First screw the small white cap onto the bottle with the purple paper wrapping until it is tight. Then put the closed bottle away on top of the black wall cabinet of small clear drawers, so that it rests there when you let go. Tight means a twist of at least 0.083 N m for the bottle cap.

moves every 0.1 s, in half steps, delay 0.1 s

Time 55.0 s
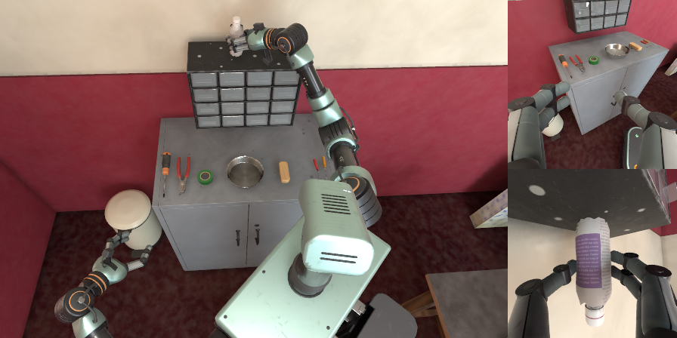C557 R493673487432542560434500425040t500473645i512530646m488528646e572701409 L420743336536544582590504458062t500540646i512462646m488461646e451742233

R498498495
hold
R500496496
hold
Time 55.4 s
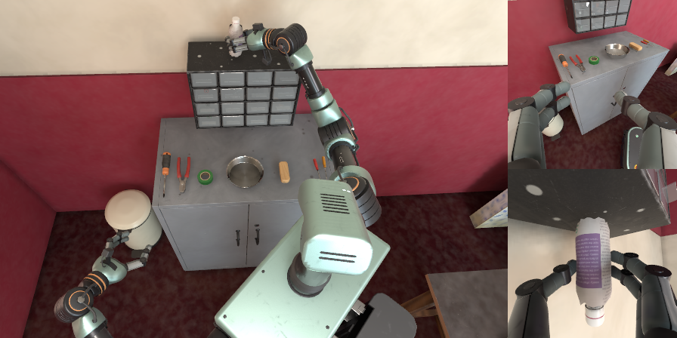C557 R492673487432543560434500425040t500473645i512530646m488528646e572701409 L420743336536544582590504458062t500540646i512462646m488461646e451742233

hold
hold
R502502497
R502508497
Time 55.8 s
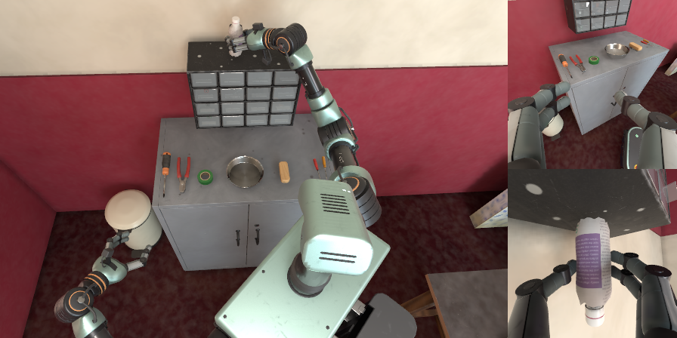C557 R492673487432543560434500425040t500473645i512530646m488528646e572701409 L420743336536544582590504458062t500540646i512462646m488461646e451742233

R502510497
R502508497
R502508497
R502510497
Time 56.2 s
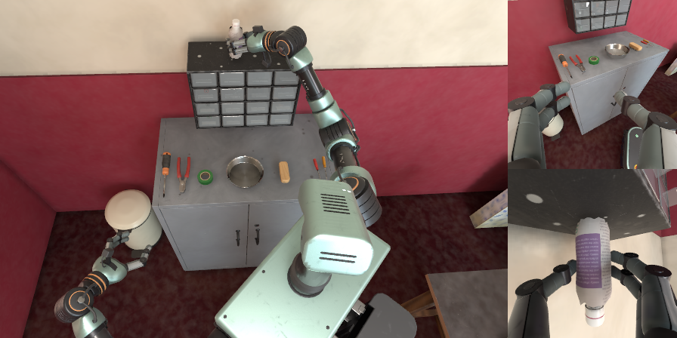C557 R492675487432542560434500425040t500473645i512530646m488528646e573702408 L420743336536544582590504458062t500540646i512462646m488461646e451742233

R500510496
R500508496
R502508497
R502510497
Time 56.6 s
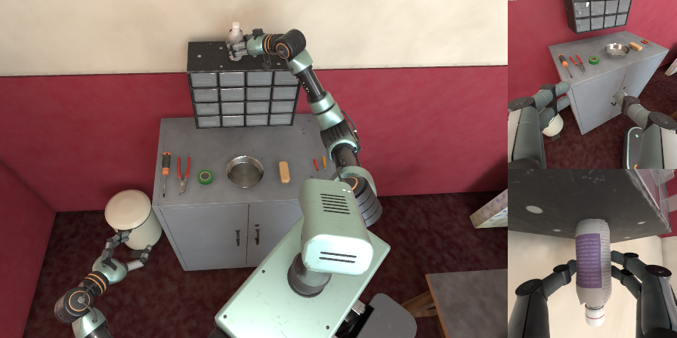C557 R492677487432543560434500425040t500473645i512530646m488528646e574703407 L420743336536544582590504458062t500540646i512462646m488461646e451742233

R502496497
R501496498
hold
hold
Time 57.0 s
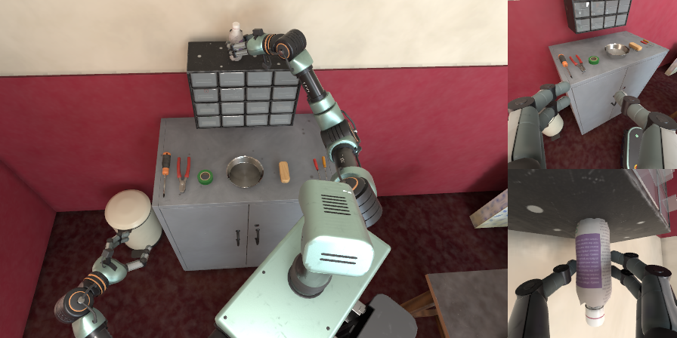C557 R492677487432543560434500425040t500473645i512530646m488528646e574703407 L420743336536544582590504458062t500540646i512462646m488461646e451742234

hold
hold
Rt500524492i500479494m500480495
Rt500509498i500492499m500492499
